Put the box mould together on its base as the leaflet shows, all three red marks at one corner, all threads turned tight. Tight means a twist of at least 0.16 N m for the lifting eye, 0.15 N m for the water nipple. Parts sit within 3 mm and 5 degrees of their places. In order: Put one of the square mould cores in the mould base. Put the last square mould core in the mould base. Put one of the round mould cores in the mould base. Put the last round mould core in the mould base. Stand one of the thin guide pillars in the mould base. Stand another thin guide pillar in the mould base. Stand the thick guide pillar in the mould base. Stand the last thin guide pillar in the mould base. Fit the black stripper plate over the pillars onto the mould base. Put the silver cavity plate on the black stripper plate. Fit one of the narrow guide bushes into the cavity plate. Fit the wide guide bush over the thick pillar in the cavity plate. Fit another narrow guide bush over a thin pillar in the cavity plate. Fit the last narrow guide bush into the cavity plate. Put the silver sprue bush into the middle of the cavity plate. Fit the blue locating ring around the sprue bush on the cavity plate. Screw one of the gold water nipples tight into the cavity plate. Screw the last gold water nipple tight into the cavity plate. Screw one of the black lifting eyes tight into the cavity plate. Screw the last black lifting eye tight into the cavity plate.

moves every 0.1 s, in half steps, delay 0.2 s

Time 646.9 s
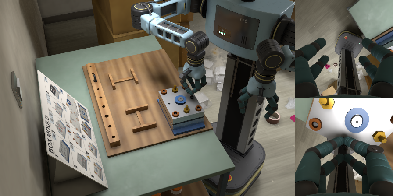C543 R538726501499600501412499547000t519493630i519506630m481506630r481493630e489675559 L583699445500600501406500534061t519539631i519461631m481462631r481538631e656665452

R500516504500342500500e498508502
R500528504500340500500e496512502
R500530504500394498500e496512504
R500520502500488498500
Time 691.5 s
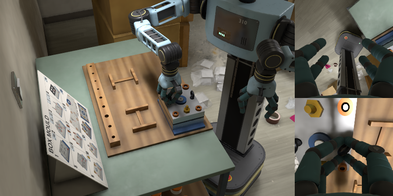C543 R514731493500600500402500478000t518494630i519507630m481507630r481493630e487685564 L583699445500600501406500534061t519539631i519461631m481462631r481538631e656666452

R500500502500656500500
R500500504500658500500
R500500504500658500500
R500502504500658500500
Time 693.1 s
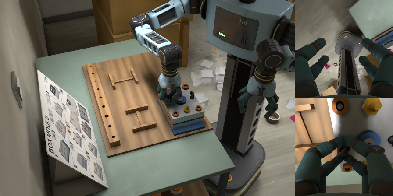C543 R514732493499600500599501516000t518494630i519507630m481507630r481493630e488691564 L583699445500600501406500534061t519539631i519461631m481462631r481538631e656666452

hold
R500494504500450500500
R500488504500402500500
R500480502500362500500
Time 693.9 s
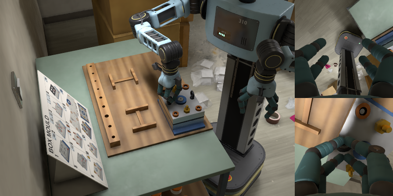C543 R514728493499600500555500584000t518494630i519507630m481507630r481493630e487687564 L583699445500600501406500534061t519539631i519461631m481462631r481538631e656666452

R500494504500342500500
R500498502498342500500
R500498502498342500500
R500498502500342500500
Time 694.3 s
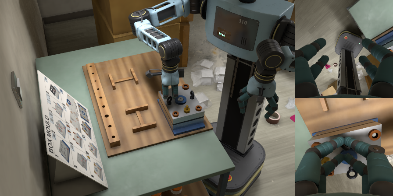C543 R514727493500600500470500596000t518494630i519507630m481507630r481493630e487685564 L583699445500600501406500534061t519539631i519461631m481462631r481538631e656666452

R500500504500340500500
R500506504500340500500
R500512504500342498500
R500522502500342498500
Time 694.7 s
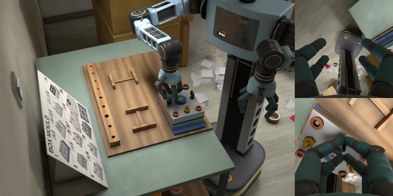C543 R514727493500600500407500537000t518494630i519507630m481507630r481493630e487684564 L583699445500600501406500534061t519539631i519461631m481462631r481538631e656666452

R500530502500358500500
R500524502500440500500
R500514504500534500500
R500506504500610500500
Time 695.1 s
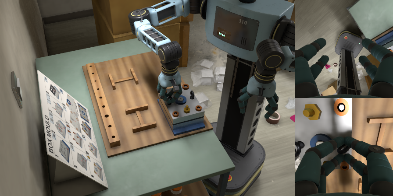C543 R514731493500600500407500464000t518494630i519507630m481507630r481493630e487685564 L583699445500600501406500534061t519539631i519461631m481462631r481538631e656666452

R500502504498644500500
R500500502498654500500
R500500502500658500500
R500500502500658500500r500502499
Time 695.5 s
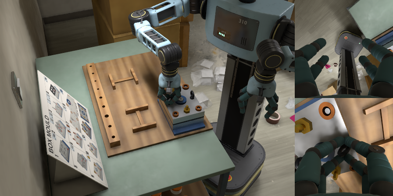C543 R514732493500600500404500529000t518494630i519507630m481507630r481494630e487686565 L583699445500600501406500534061t519539631i519461631m481462631r481538631e656666452

R500500502500660500500
R500500504500658500500
R500500504500658500500i500497499
R500500504500658500500e506516494
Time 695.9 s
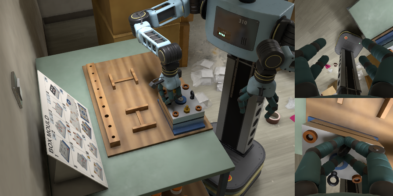C543 R514732493500600499462501593000t518494630i519507630m481507630r481493630e487688565 L583699445500600501406500534061t519539631i519461631m481462631r481538631e656666452

R500500502500658500500
R500500502500660500500
R500500502502660500500e504502494
R500500502502660500500e500492498
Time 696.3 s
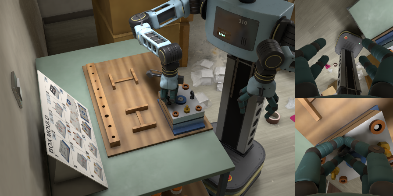C543 R514732493500600499548501588000t518494630i519507630m481506630r481493630e487690564 L583699445500600501406500534061t519539631i519461631m481462631r481538631e656667452

R500500502500650500500
R500498502500608500500
R502500504500562500500
hold
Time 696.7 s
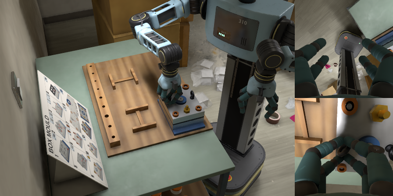C543 R514732493499600500597501525000t518494630i519507630m481506630r481493630e487689564 L583699445500600501406500534061t519539631i519461631m481462631r481538631e656667452

hold
hold
R500498502
R500496502500472500500
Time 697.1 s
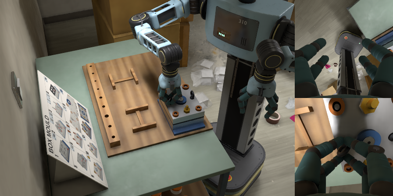C543 R514732493500600500599500514000t518494630i519507630m481506630r481493630e488689564 L583699445500600501406500534061t519539631i519461631m481462631r481538631e656667452

R500492502500426500500r500503499
R500484502500382500500i500498499
R500476504500356500500
R500474504500346500500
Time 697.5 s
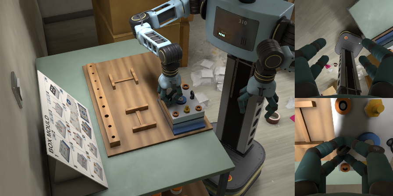C543 R514731493500600500590500544000t518494630i519507630m481506630r481493630e487688564 L583699445500600501406500534061t519539631i519461631m481462631r481538631e656667452

R500476504498344500500
R500484504500342500500
R500490502500342500500
R500496502500342500500
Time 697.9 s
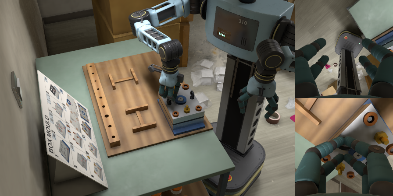C543 R514727493500600500525500597000t518494630i519507630m481506630r481493630e487685564 L583699445500600501406500534061t519539631i519461631m481462631r481538631e656667452

R500498502500342498500m500496499
R500498504500342498500
R500498504498342498500
R500502504498340500500
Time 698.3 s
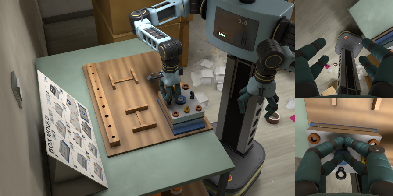C543 R514727493500600500441500581000t518494630i519507630m481506630r481493630e487684564 L583699445500600501406500534061t519539631i519461631m481462631r481538631e656667452

R500508502498340500500i500497499
R500518502498342500500
R498528502500342500500
R498528502500384500500
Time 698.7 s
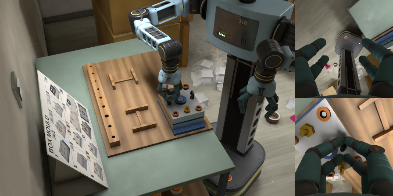C543 R514728493500600500400500505000t518494630i519507630m481506630r481493630e487684564 L583699445500600501406500534061t519539631i519461631m481462631r481538631e656667452

R498520502500456500500
R500508504500534500500
R500502504500592500500
R502500504500622500500
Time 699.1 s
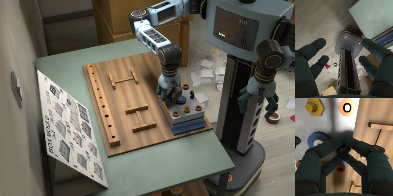C543 R514732493500600500406500466000t518494630i519507630m481506630r481493630e487685564 L583699445500600501406500534061t519539631i519461631m481462631r481538631e656667452

R500500504500636500500
R500500502500640500500
R500500502500642500500
R500500502500642500500
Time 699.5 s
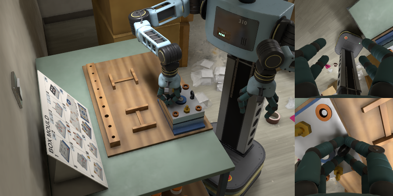C543 R514732493500600500406500535000t518494630i519507630m481506631r481493630e487686564 L583699445500600501406500534061t519539631i519461631m481462631r481538631e656667452

R500500502500642500500
R500500502500642502500
R502500502500642502500
R502500504500630502500
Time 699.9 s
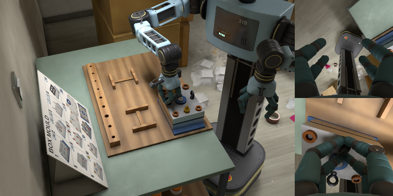C543 R514732493500600500459500591000t518494630i519507630m481506631r481493630e487687564 L583699445500600501406500534061t519539631i519461631m481462631r481538631e656667452

R500500504500612500500m500497498
R500500504500590500500
R500500502500574500500
R500500502500562500500
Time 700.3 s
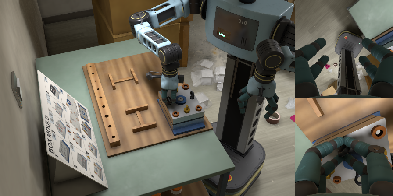C543 R514732493500600500524500597000t518494630i519506630m481507630r481494630e487688564 L583699445500600501406500534061t519539631i519461631m481462631r481538631e656667452

R500500502500550500500
R500500502500536500500r500501499
R500500504500522500500
Rt500502499i500500499
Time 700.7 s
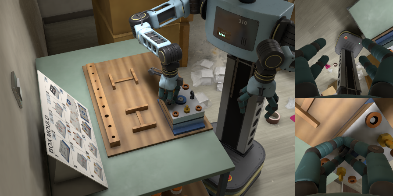C543 R514732493500600500552500586000t518493630i519505629m481507630r481495630e487689564 L583699445500600501406500534061t519539631i519461631m481462631r481538631e656667452

hold
Rm500496499
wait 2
Rm500496498r500500499
R500498504
R500498506
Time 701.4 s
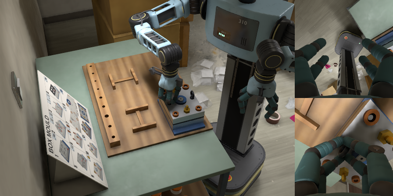C543 R514732493500600500555500583000t518493630i519505628m481507630r481494629e487689564 L583700444500600501406500534061t519539631i519461631m481462631r481538631e656667452

Rt500502499i500501500m500497498
R498498506
hold
Rm500497499
Rt500501499
R500498504500500500500
R500498504500486500500t500501500
R500498504500470500500
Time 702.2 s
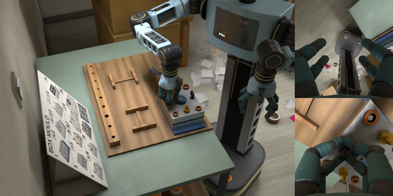C543 R514732494500600500555500583000t518492630i519505628m481508630r481494629e487689564 L583699444500600501406500534061t519539631i519461631m481462631r481538631e656667452

R500498504498452500500t500502500
R500496504498444500500r500501500
R500484504498454500500t500503499i500497499m500495498r500504499
R500470504500472500500t500508496i500489494m500487493r500512494
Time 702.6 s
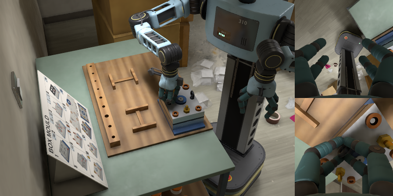C543 R514732494500600500540500592000t518493630i519507629m481507630r481493629e487688565 L583699445500600501406500534061t519539631i519461631m481462631r481538631e656667452

R498460502t500513493i500482490m500480488r500519489
R500456502t500497501i500505502m500503501r500496502
R500442504t500496502m500504502r500495503e500462494
R498426506i500506503m500504502r500494503e496440496
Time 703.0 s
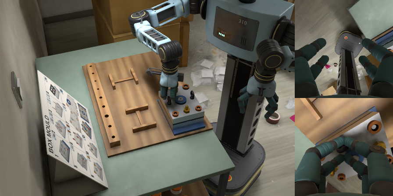C543 R514728494500600500524500597000t518495629i519506628m481505629r481495628e487686564 L583699445500600501406500534061t519539631i519461631m481462631r481538631e656667452

R491418517500504500500t500499501i500503501m500501501r500498501e493428511
R484420531500508500500t500493500i500508500m500509500r500491500e488428527
R470434556500516500500t500480500i500518500m500520500r500481500e478448554
R454450582500524500500t500474500i500523500m500525500r500476500e472458578
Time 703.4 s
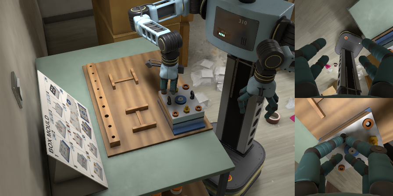C543 R513717495499600500525501597004t518491631i519511631m481509631r481490631e486676566 L583699444500600501406500534061t519539631i519461631m481462631r481538631e656666452

R440466607500532498500t500480500e466468611
R430478626502536498500t500490500i500510500r500490500e468480633
R424484638502540498500t500498500m500504500
R423488640502540500500r500499500
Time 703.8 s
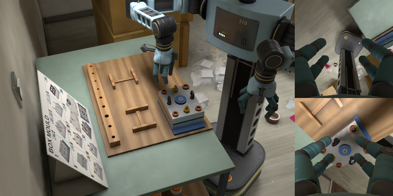C543 R506709507499600499537501593049t518467631i519532631m481532631r481468631e481670582 L583699444500600501406500534061t519539631i519461631m481462631r481538631e656667452

R428490632502538500500
R437492617504534500500
R451494592504526500500t500501500i500499500m500499500r500501500
R465496565504520500500
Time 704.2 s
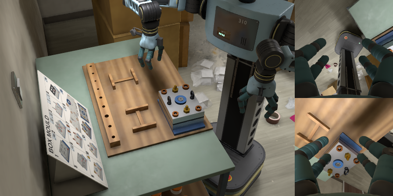C543 R494707529500600499556501583052t518466631i519534631m481534631r481466631e479671604 L583699445500600501406500534061t519539631i519461631m481462631r481538631e656666452

R481498538
hold
hold
hold
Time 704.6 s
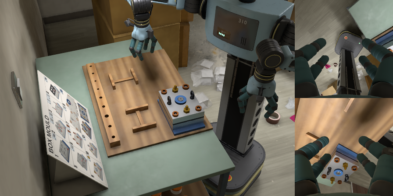C543 R488706539500600500565500576050t518467631i519533631m481533631r481467631e481672612 L583699445500600501406500534061t519539631i519461631m481462631r481538631e656666452

hold
hold
hold
R502498500
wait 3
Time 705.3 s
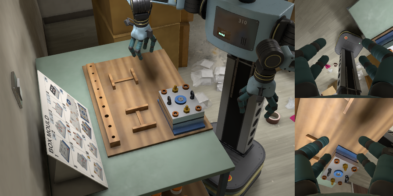C543 R488706539500600501565500576050t518467631i519533631m481533631r481467631e481672612 L583699445500600501406500534061t519539631i519461631m481462631r481538631e656666452

hold
hold
hold
hold
